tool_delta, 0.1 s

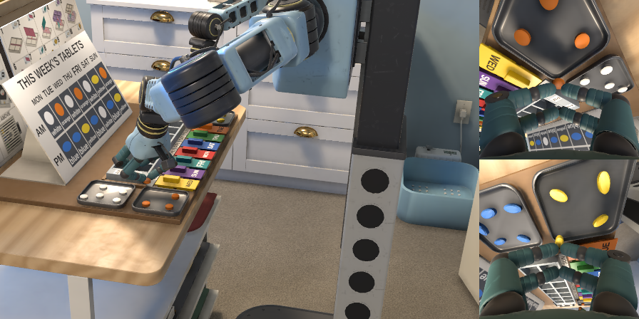R -94 668 1655, -12 96 -25, 91 1 -42, 1, tips 19 -8 109, 19 9 109, -19 7 109, -19 -7 108. L -179 665 1293, -21 93 31, -83 0 -56, 5, tips 19 10 109, 19 -12 110, -19 -7 108, -19 7 108. Base. Camera 1492, 2 43 90, 100 -3 0

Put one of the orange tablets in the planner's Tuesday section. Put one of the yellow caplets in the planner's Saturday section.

R462442502496500491499t500501499i500498499m500499499r500501499 L439533518500508500495t500498500i500503498m500500499r500500499 B500500500
